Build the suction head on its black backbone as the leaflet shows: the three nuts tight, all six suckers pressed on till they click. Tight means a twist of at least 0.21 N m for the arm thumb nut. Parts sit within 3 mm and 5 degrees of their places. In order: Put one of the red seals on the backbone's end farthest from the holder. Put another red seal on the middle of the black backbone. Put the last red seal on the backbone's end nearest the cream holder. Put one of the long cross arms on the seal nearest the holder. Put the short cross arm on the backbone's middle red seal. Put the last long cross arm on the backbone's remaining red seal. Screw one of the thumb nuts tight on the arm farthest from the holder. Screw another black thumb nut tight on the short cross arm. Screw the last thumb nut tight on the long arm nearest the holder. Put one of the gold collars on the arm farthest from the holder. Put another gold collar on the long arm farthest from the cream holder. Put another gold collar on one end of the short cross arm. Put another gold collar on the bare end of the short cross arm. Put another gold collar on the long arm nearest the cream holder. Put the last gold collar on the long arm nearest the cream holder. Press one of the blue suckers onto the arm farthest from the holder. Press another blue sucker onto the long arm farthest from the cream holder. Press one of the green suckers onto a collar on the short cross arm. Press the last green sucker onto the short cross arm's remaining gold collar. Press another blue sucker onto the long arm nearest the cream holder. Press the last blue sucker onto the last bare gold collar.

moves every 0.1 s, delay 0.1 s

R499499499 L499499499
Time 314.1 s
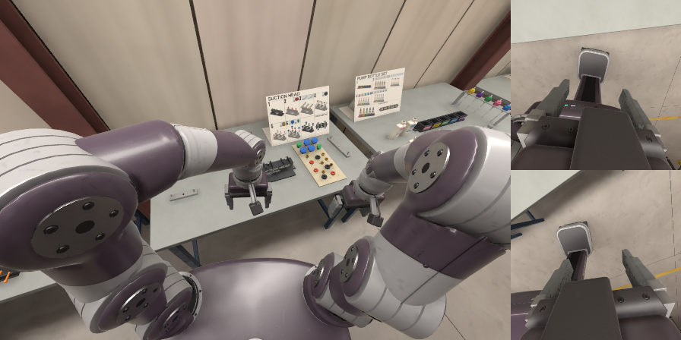C551 R573639320500600501600500505094e551534275 L496625320500600501600500505094e460532272

B503499501
B510496505
R500500501 L500500501 B520493510
B529490514
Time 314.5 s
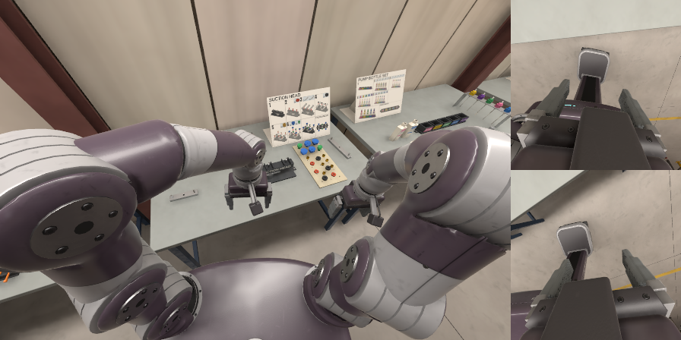C550 R574639320500600501600500505094e551534277 L496624320500600501600500505094e460532274

B538486518
B547483523
B554482526
B558481528
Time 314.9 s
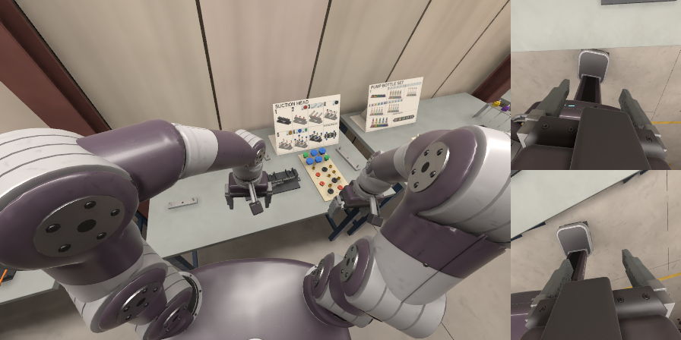C551 R573639320500600501600500505094e551534276 L496625320500600501600500505094e460532272

B562479530
L498500501 B564478531
B564478531
B563479530
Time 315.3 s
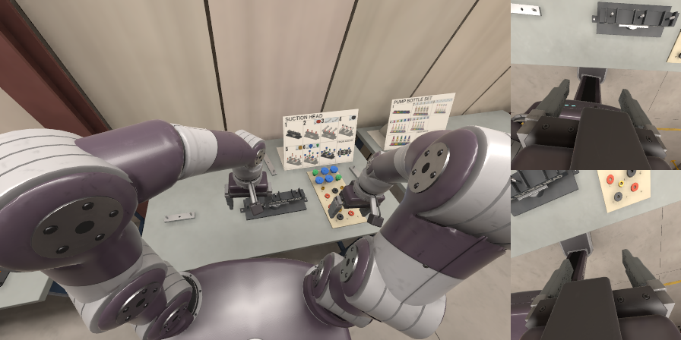C551 R573639320500600500600500505094e551534275 L495625320500600501600500505094e460532272

B560480529
B555481527
B549483524
B542486520
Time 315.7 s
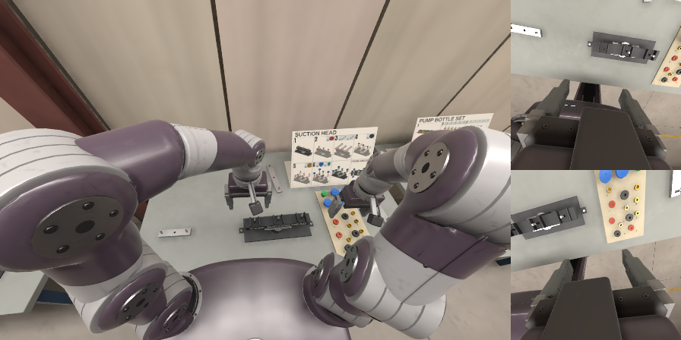C551 R573639319500600500600500505094e550534274 L495625319500600500600500505094e459532270

B533488516
B523491511
B513495506
hold
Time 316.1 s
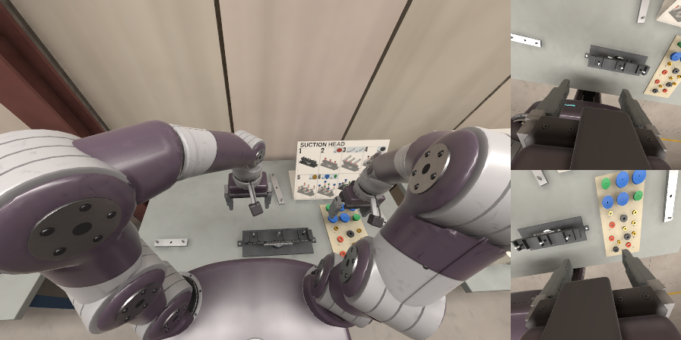C551 R573639319500600500600500505094e550534273 L495625319500600500600500505094e459532270

hold
hold
hold
hold
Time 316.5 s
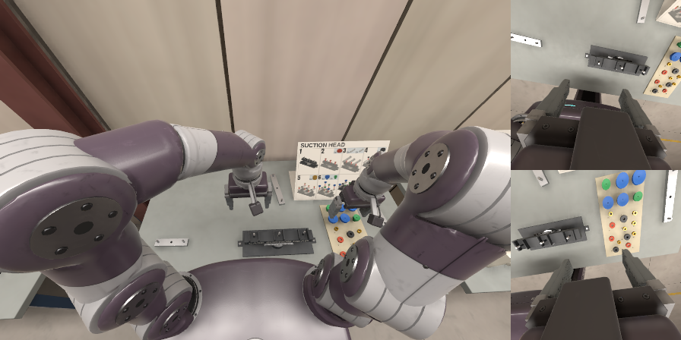C551 R574639320500600501600500505094e551534276 L496625320500600501600500505094e460532273

hold
hold
hold
hold
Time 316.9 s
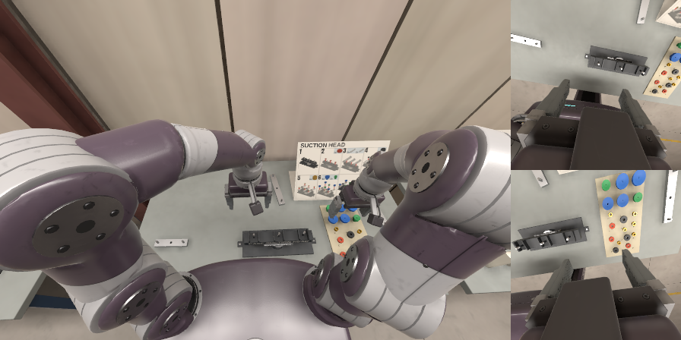C551 R574639320500600500600500505094e551534275 L496625320500600501600500505094e460532272

R499503499e500504500 L499503499e500504500
R499511500e500512500 L499511500e500512500
R499519500e500519500 L499519500e500519500
R500522500e501522501 L499523500e501522501
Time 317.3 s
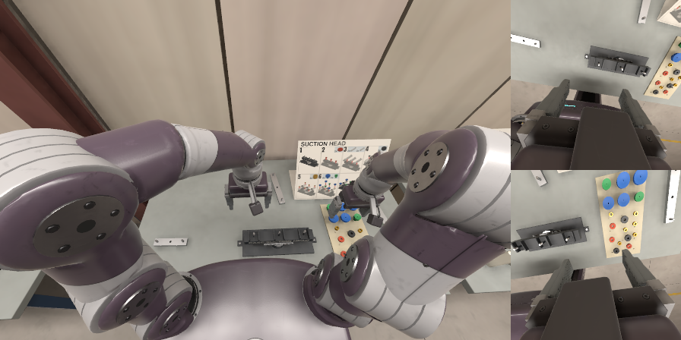C551 R573640320500600500600500505094e551534275 L495625320500600501600500505094e460532272

R500522500e501521501 L500522499e501521501
R499518499e499520499 L500518499e500520499
R499510499e499513497 L499510499e499514498
hold
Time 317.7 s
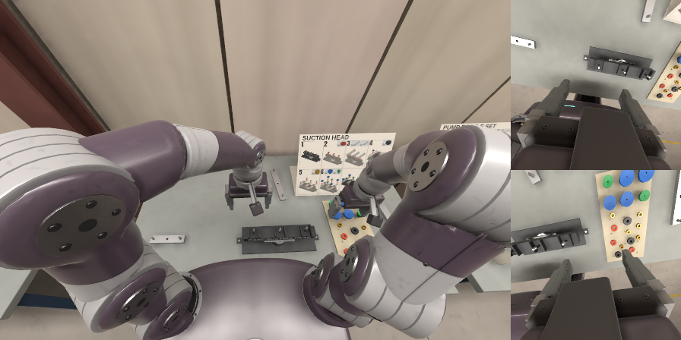C551 R573639320500600501600500505094e551534275 L495625320500600500600500505094e460532272

hold
hold
hold
L499500500
R501504499500503500500 L493501499
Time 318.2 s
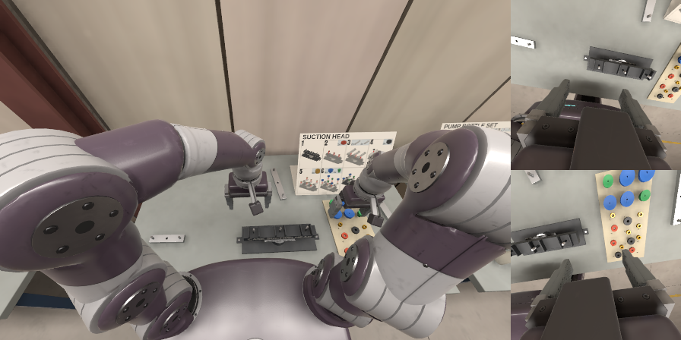C551 R574639320500600501600500505094e551534275 L495625320500600501600500505094e460532272

R504510499500508500500 L485503499500499500500
R509521500500515500500 L473506499500497500500
R513530501500522500500 L462509499500496500500
R516537501500527499500 L454511499500496500500
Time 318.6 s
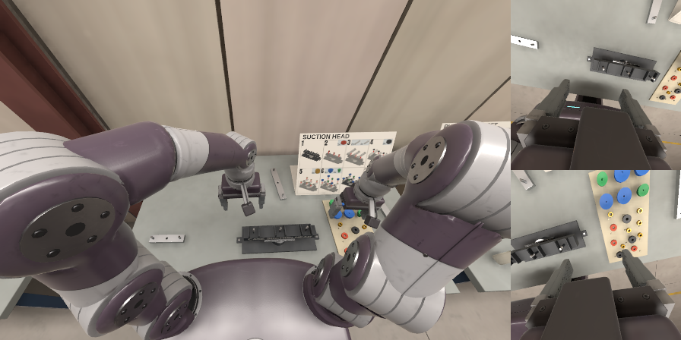C551 R577648320499600500599501484094e556536283 L485627320501600500600499508094e456532269

R519541500500530499500 L450513498500496501500
R520544500500532499500 L448513498500496501500
R520544500501533499500 L447513498500496501500
R520544500501532499500 L447513498500496501500
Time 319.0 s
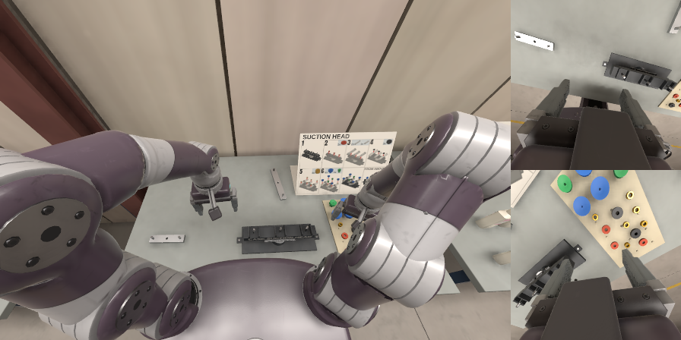C551 R586667320499600500581501441094e570546297 L463633319502600500599498514094e453532267

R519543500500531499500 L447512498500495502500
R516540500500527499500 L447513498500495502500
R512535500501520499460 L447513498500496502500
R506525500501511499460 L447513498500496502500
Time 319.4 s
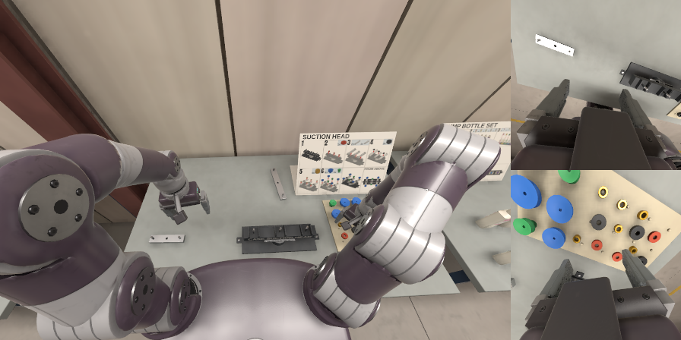C551 R592683321499600499555500416094e582560306 L443638318502600500598498520094e449533271

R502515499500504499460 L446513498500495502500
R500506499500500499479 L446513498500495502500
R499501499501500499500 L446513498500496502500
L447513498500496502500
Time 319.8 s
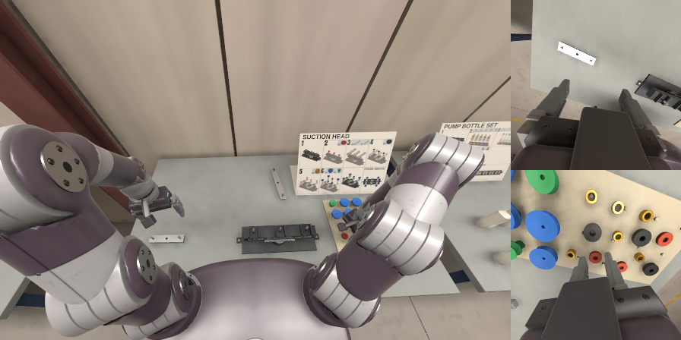C551 R594689320499600500549500413033e584564308 L421644318502600500596498527094e440535279

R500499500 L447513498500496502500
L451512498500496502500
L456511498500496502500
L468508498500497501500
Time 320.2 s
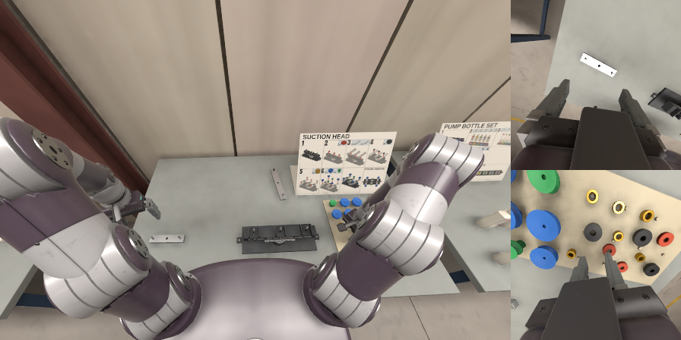C551 R594689321500600500549500413033e584564308 L398650317501600500594499533094e428540285

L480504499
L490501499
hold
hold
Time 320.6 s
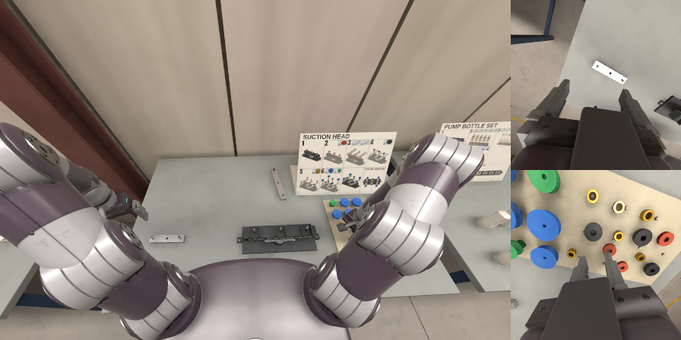C551 R594689321500600500549500413033e584564308 L393651317501600500594499534094e425541286

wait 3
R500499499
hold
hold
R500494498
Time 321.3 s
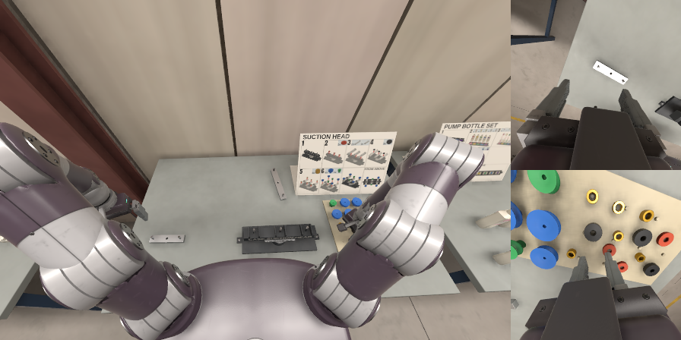C551 R594689321500600500549500413033e584564308 L392651317500600500594500534094e425541286

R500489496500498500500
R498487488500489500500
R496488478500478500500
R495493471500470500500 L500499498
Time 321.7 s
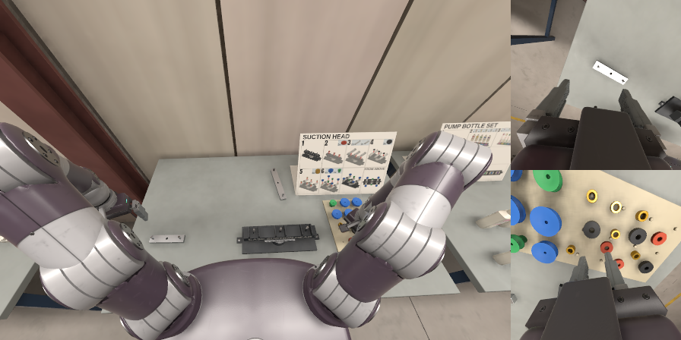C551 R593684317500600500559500419033e583559303 L392651317500600500594500534094e425541286

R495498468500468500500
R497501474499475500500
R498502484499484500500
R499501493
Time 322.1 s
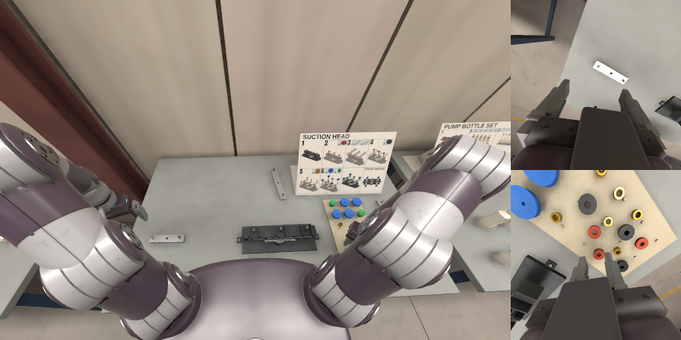C551 R592684305500600500587500451033e584558298 L392651317500600500594500534094e425541286

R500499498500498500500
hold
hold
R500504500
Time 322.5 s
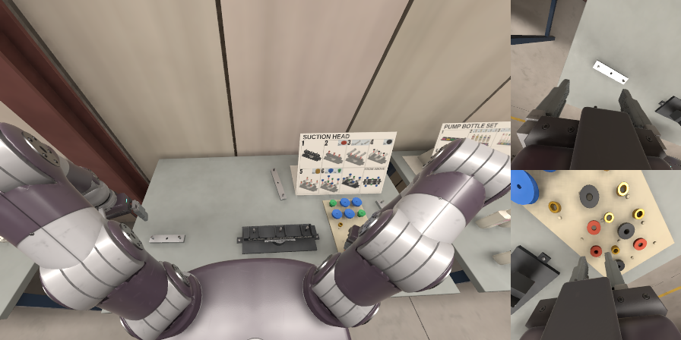C551 R592684305501600500588500452033e584558298 L392651317500600500594500534094e425541286

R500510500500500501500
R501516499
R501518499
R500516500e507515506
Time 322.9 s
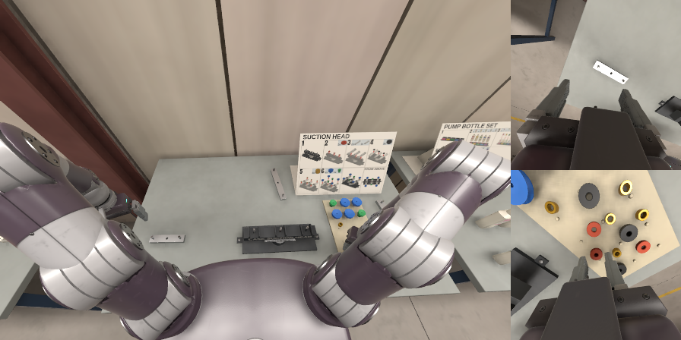C551 R592689305499600500588500452033e588564300 L392651317500600500594500534094e425541286

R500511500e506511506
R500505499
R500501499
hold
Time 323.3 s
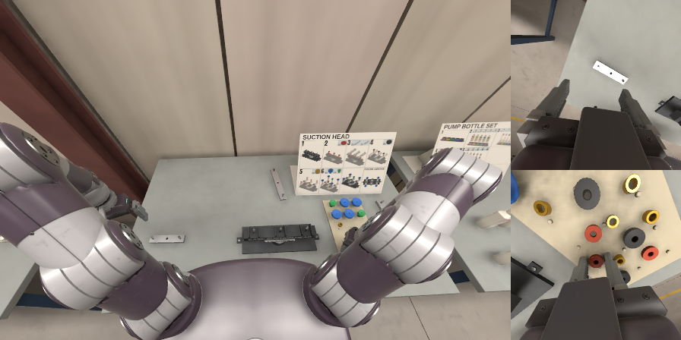C551 R592694305500600500588500452033e589567302 L392652317500600500594500534094e425541286

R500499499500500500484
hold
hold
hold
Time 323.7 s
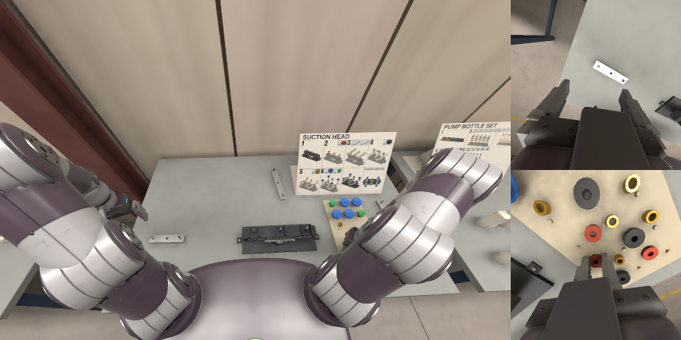C551 R592694305500600500588500452023e589567302 L392652317500600500594500534094e425541286

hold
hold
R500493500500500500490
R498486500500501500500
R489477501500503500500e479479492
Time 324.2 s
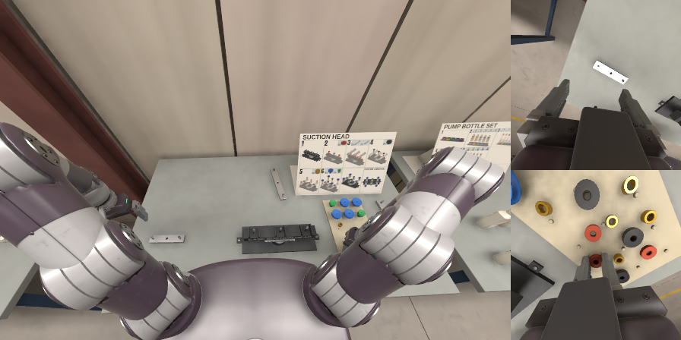C551 R591690305500600500587500451023e587564300 L392652317500600500594500534094e425541286

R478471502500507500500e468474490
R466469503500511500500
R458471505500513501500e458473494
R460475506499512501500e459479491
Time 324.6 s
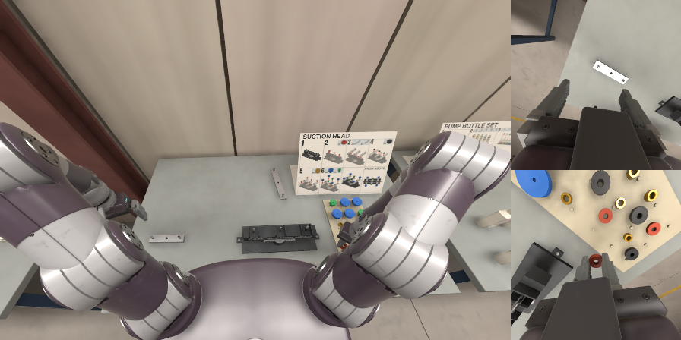C551 R578678307500600501580500440023e573552298 L393651317500600500594500534094e425541286

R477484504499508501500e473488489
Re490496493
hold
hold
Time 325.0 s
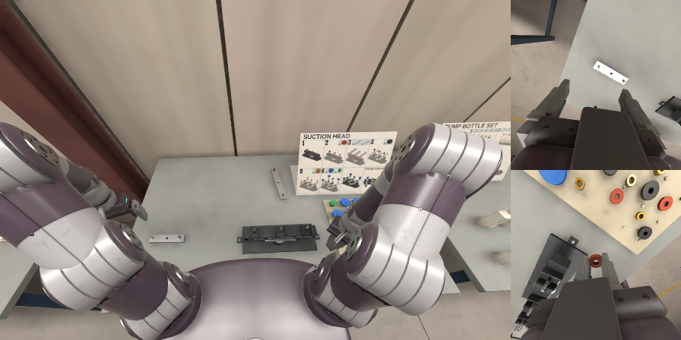C551 R573674308499600500575500434023e566549296 L392651317500600500594500534094e425541286

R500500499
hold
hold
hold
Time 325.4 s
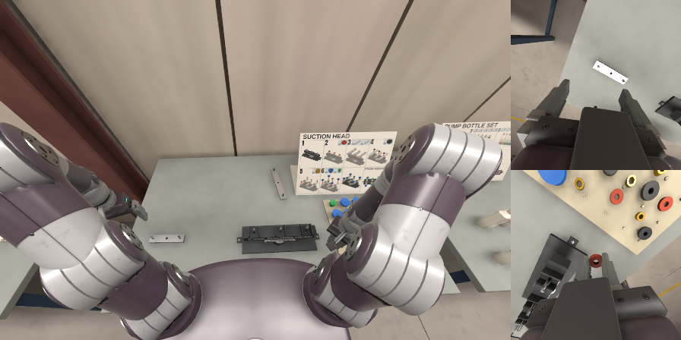C551 R572674308500600500575500434023e566549296 L393651317500600500594500534094e425541286

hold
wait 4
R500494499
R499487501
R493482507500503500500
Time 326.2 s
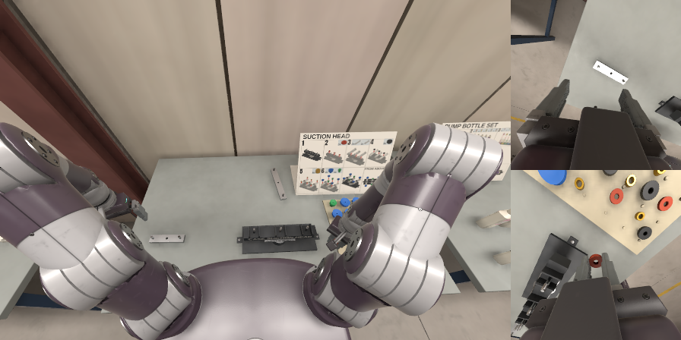C551 R572673308500600500575500434023e564547293 L392651317500600500594500534094e425541286

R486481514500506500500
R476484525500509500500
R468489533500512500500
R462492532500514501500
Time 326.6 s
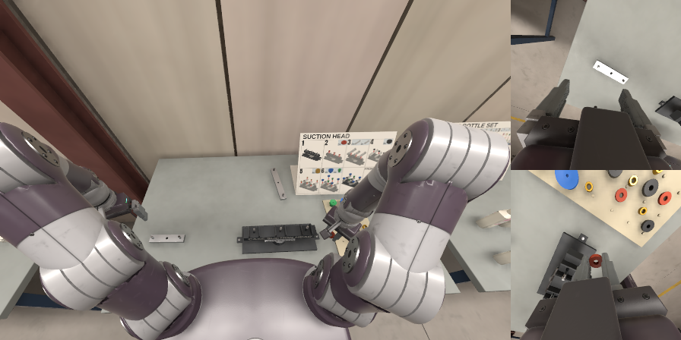C551 R565665316501600500568499426023e555543294 L393651317500600500594500534094e425541286

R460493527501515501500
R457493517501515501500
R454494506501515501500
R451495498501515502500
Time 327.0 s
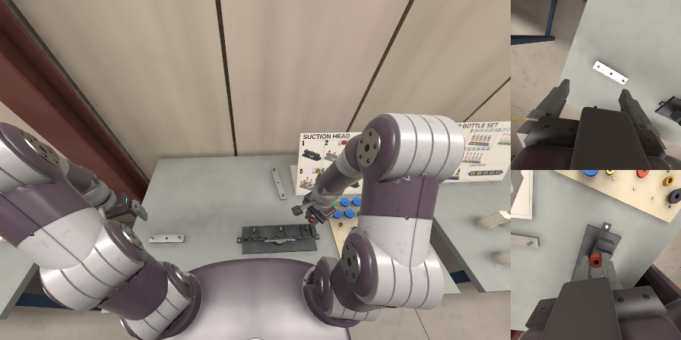C551 R544662325502600500547499412023e545543295 L393651317500600500594500534094e425541285

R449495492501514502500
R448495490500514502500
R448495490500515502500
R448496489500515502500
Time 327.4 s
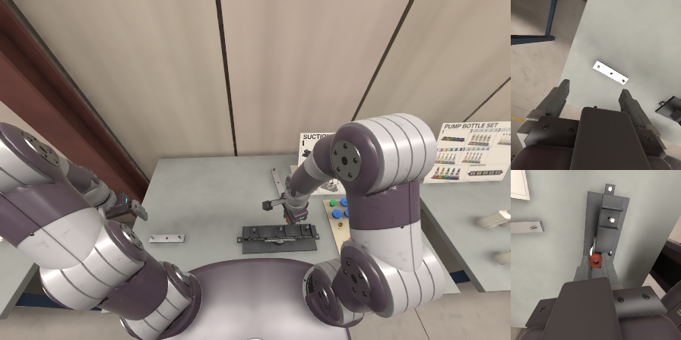C551 R525661322502600500530500405023e535542291 L393651317500600500594500534094e426541286

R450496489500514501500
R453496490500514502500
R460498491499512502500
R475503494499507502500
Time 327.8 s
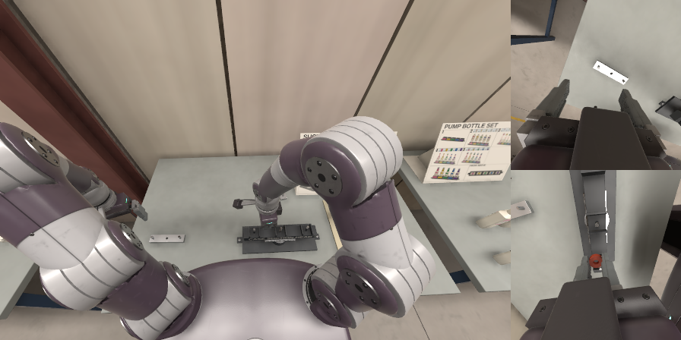C551 R504659318501600501510501400023e526543289 L393651317500600500594500534094e426541286

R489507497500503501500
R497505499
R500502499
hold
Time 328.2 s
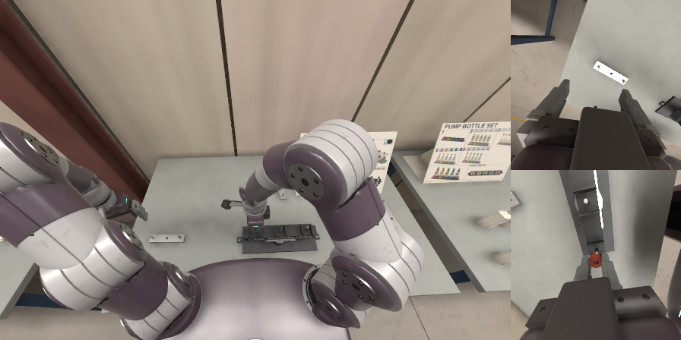C551 R499661317501600500505500400023e524544290 L393651317500600500594500534094e426541286

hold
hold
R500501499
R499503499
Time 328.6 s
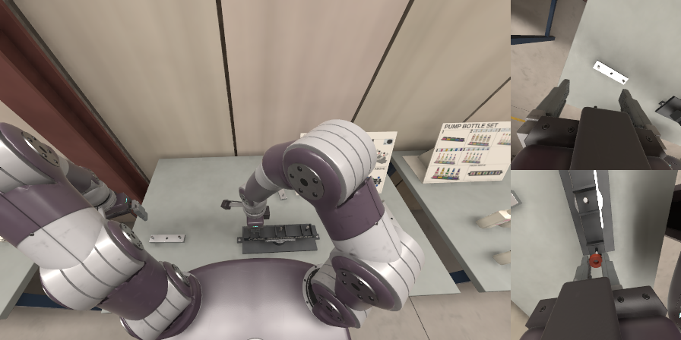C551 R499661317501600500505500400023e523544291 L393651317500600500594500534094e426541286

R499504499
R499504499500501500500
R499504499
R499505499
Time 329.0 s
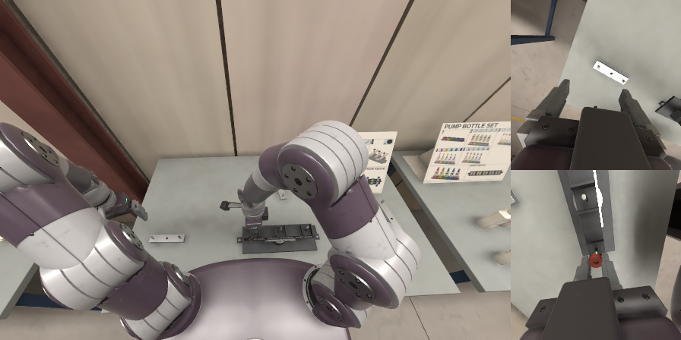C551 R498663317501600500504500400023e522546292 L393651317500600500594500534094e426541286

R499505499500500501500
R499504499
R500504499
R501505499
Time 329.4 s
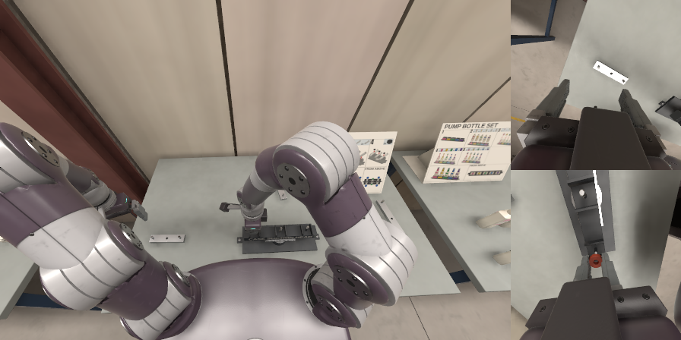C551 R497666316500600500504500400023e520547293 L393651317500600500594500534094e426541286

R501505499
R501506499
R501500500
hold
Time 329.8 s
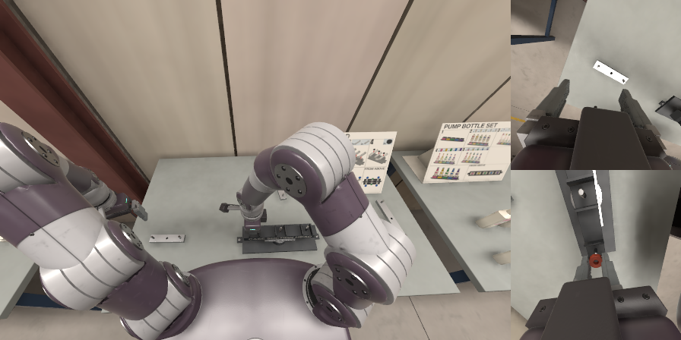C551 R497666317500600500504500400023e520547294 L393651317500600500594500534094e425541286

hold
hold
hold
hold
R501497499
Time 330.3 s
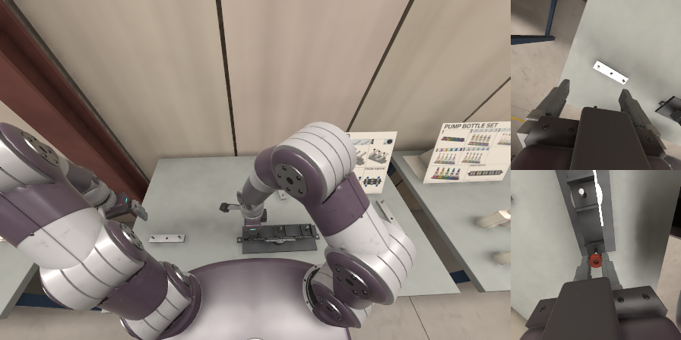C551 R497666317500600500504500400023e520547294 L393651317500600500594500534094e426541286

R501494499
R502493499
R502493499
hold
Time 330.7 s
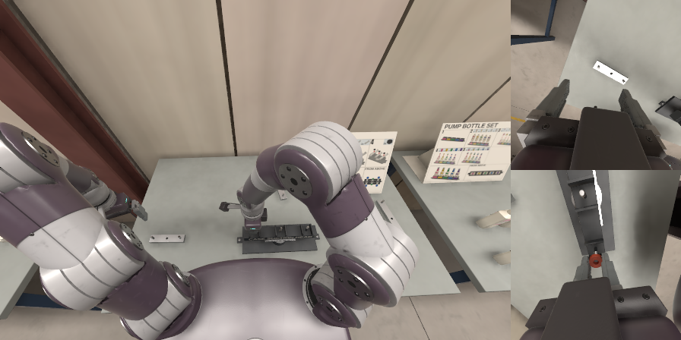C551 R497664316500600500504500400023e521546292 L393651317500600500594500534094e426541286

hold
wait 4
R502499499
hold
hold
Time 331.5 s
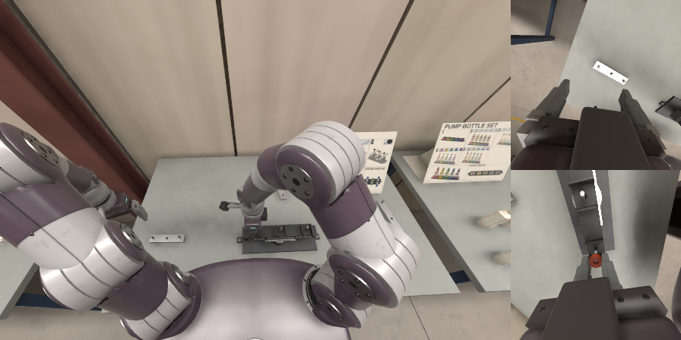C551 R498663316500600500504500400023e522546292 L393651317500600500594500534094e426541286

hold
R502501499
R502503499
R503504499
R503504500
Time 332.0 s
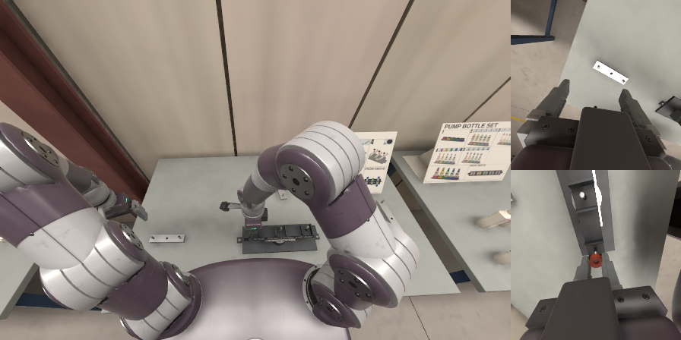C551 R498664316500600500504500400023e521546292 L393651317500600500594500534094e426541286

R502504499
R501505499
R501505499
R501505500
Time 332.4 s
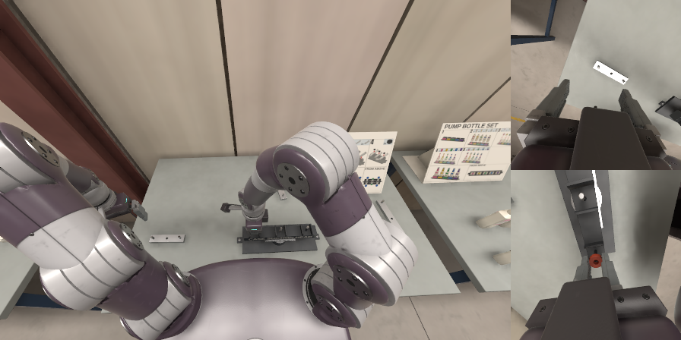C551 R498667316500600500504500400023e520548294 L393651317500600500594500534094e426541286

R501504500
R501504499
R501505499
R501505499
